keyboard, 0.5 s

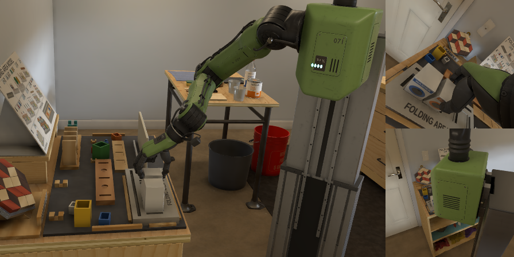R -79 590 1183, -6 99 14, -97 -3 -23, 51, tips 17 13 124, 21 79 125, 5 79 125, -10 41 66. Base. Camera 701, 3 34 94, 100 -8 0

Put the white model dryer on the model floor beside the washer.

> d1 f3 w1 i1 x15
